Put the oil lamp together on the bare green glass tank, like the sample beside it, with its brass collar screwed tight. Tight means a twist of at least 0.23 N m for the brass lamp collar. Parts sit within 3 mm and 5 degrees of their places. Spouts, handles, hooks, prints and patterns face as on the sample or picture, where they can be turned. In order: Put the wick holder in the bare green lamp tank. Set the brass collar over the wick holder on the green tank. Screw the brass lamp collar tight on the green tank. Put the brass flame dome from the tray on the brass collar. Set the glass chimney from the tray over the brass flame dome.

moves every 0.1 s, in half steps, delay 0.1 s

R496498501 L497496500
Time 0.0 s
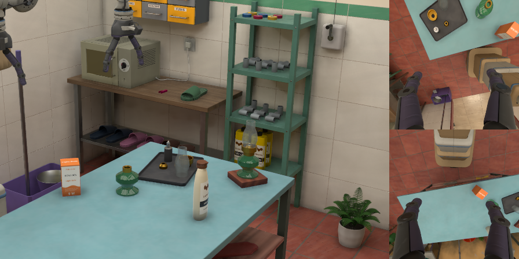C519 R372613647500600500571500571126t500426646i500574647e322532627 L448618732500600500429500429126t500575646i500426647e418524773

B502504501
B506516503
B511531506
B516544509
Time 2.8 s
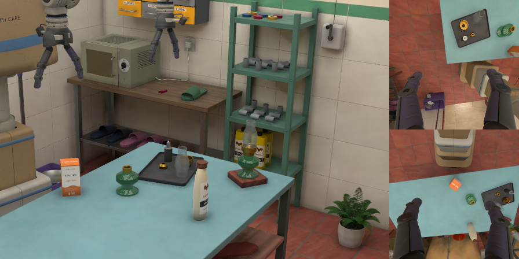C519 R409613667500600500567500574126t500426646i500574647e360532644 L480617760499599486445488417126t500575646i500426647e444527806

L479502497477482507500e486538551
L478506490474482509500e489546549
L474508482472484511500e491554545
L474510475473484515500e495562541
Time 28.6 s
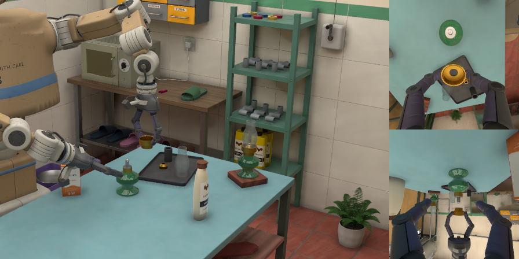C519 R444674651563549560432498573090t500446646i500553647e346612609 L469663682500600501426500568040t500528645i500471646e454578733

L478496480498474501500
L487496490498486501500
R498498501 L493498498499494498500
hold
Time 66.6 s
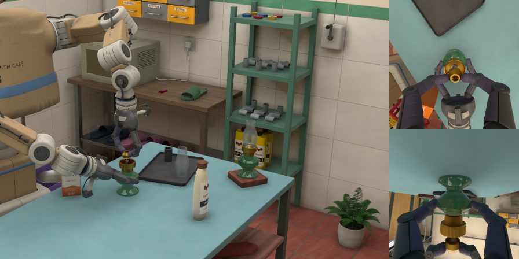C519 R455689667563547562430500571061t500461646i500538646e359627629 L456672668499600500566501425021t500521631i500483631e445583719

L497516503
L497510503
L498504501
hold
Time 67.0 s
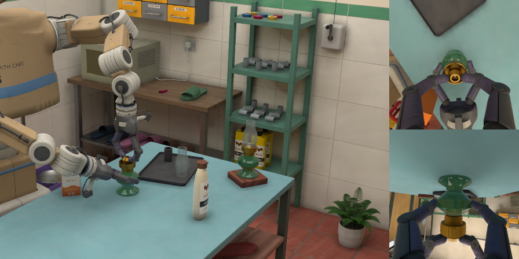C519 R455689667563547562430500571061t500461646i500538646e359627629 L456676668500600500567501425021t500521631i500483631e446586719

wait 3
Lt500496498i500506497
L496496501499502498500t500501500i500501500
Lt500502500i500498500
Lt500505500i500495500
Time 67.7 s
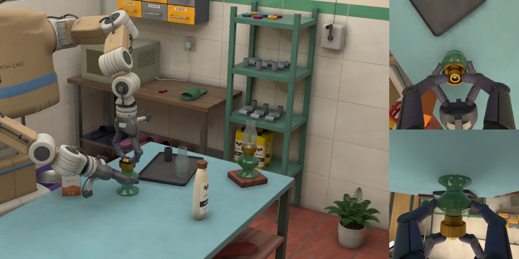C519 R455689667563547562430500571061t500461646i500538646e359627629 L456676668500600500566500425021t500521631i500483631e446586719

Lt500506500i500491500
Lt500504500
hold
hold
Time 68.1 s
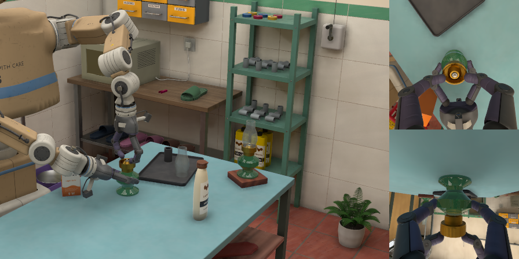C519 R455689667563547562430500571061t500461646i500538646e359627629 L456676668500600500566500425034t500527631i500476631e446586719

L497480503500502500500t500503499i500496499
L501462507502506499500
L524452522502516496500i500496500
L549454539503526495500i500498500
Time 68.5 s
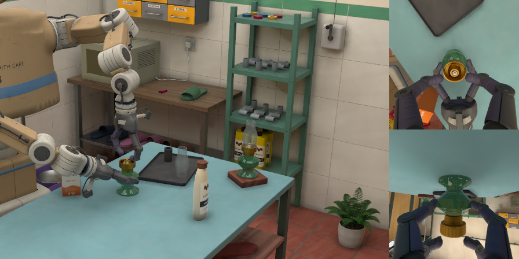C519 R455689667563547562430500571061t500461646i500538646e359627629 L456674668500600500565500424039t500528630i500473631e446584720

L571468555503534495500
L582480562502538493500
L590488568502540493500
L588490567503538492500e529502541
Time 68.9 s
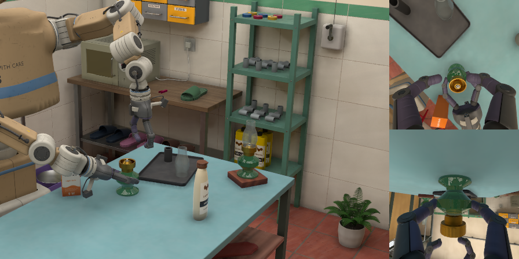C519 R455689667563547562430500571061t500461646i500538646e359627629 L470666678505600501546499411043t500530630i500470631e450577728

L591490567503538492500e530512538
L587492565503538492500e528514539
L576498559503534492500e523514533
L564506551503530492500e519518526
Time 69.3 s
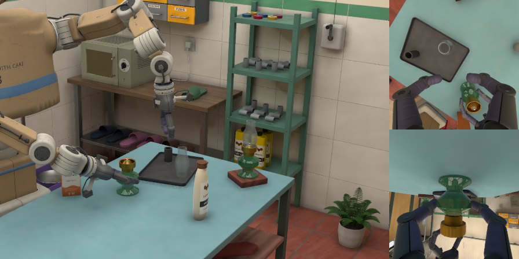C519 R455689667563547562430500571061t500461646i500538646e359627629 L488665692510600501520499402043t500530630i500470631e457577738

L537514529502522496500e513524512
L512518511500514497500e508524501
L498514501500506497500
L496504501500502497500
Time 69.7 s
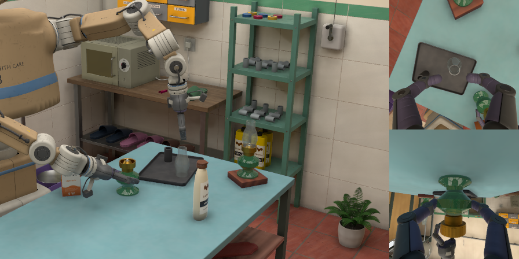C519 R455689667563547562430500571061t500461646i500538646e359627629 L498668699513599500503500400043t500530630i500470631e460581743

L496500501
hold
hold
hold
L496510501
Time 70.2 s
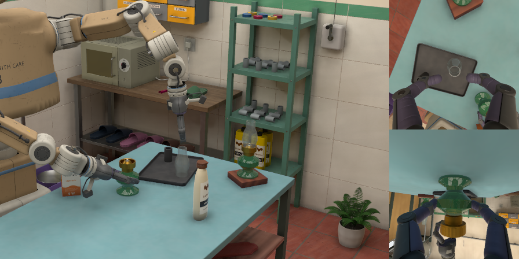C519 R455689667563547562430500571061t500461646i500538646e359627629 L498669699514599500503500400043t500530630i500470631e460582743

L496526501
L497544503
L497550503e506544492
L497542503e505542493
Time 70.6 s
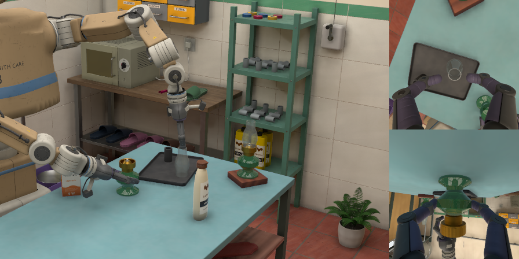C519 R455689667563547562430500571061t500461646i500538646e359627629 L498676699514599500503500400043t500530630i500470631e461585742

L496524501
L496510501
hold
L496498501
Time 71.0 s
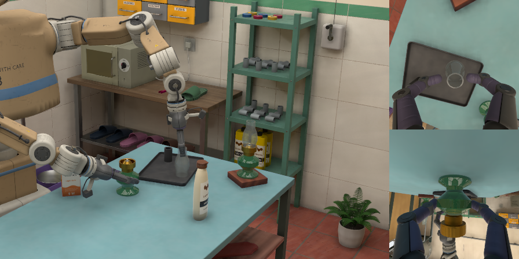C519 R455689667563547562430500571061t500461646i500538646e359627628 L498681699514599500503500400043t500530630i500470631e462590742

hold
L497498500
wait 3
L496496501500502500500t500494500i500505500
hold
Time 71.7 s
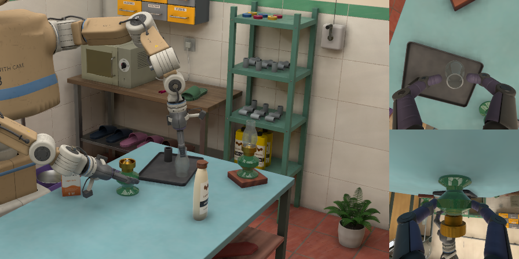C519 R455689667563547562430500571061t500461646i500538646e359627628 L498681699514599500503500400043t500530630i500470631e462590742

Li500505500
Lt500497500i500505500
Li500505500
Lt500503500i500505500
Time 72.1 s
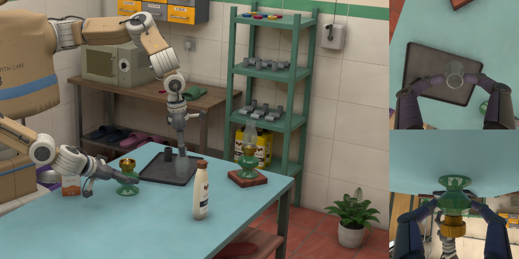C519 R455689667563547562430500571061t500461646i500538646e359627628 L498681699514599500502500400032t500524630i500475630e462590742

Li500505500
Li500505500
Li500505500
Lt500496499i500503498
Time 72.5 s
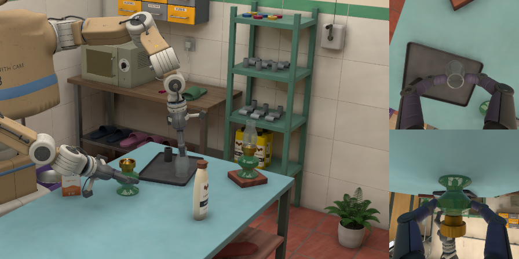C519 R455689667563547562430500571061t500461646i500538646e359627628 L498681699514599500502500400029t500527630i500481631e462590742

Lt500489497i500511494
Lt500483492i500520486
L497494503t500481490i500526482
L497484503
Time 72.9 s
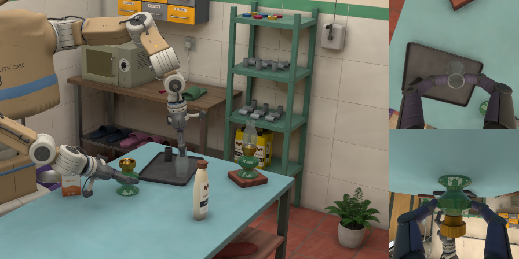C519 R455689667563547562430500571061t500461646i500538646e359627628 L498682699514599500502500400023t500523629i500483630e462590742

L496474501t500480489i500528480
L496470501
L496474501
hold
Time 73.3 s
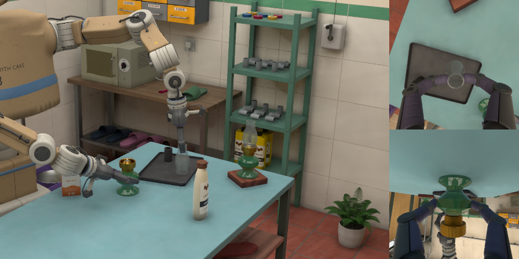C519 R455689667563547562430500571061t500461646i500538646e359627628 L498678699514599500502500400023t500522630i500483630e462588743

hold
L496496501
hold
L494494500
L486486493
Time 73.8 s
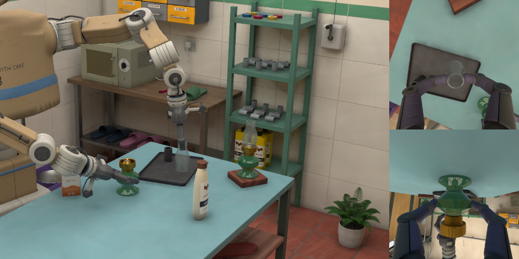C519 R455689667563547562430500571061t500461646i500538646e359627628 L498676699514599500502500400023t500522630i500483630e462587743

L474474485
L455464472
L437458459
L422454448
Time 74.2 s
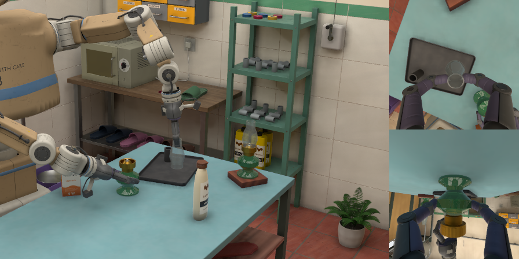C519 R455689667563547562430500571061t500461646i500538646e359627628 L492672695514599500502500400023t500522630i500483630e460585742

L418452447
L415452444e460470450
L415450444e452464446
L415450444e445464445
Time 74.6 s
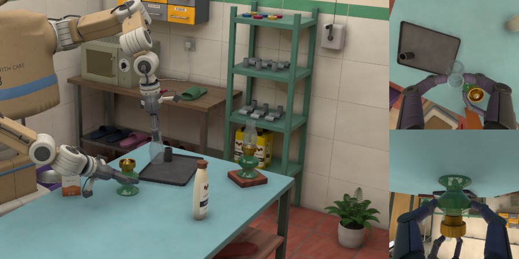C519 R455689667563547562430500571061t500461646i500538646e359627628 L476663683514599500502500400023t500522630i500483630e455579734

L415452444e441466446
L422460448e443478449
L434470456e447484456
L460490474e467494473
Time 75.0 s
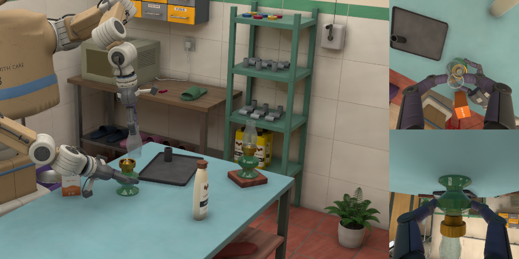C519 R455689667563547562430500571061t500461646i500538646e359627628 L460654671514599500502500400023t500522630i500483630e444571724

L481506490e483502483
L493510498
L497504503
hold
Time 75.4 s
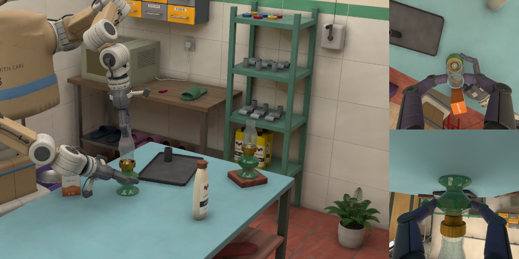C519 R455689667563547562430500571061t500461646i500538646e359627628 L456655668514599500502500400023t500522630i500483630e439570721

L497498503
hold
hold
L498502501
L497506503
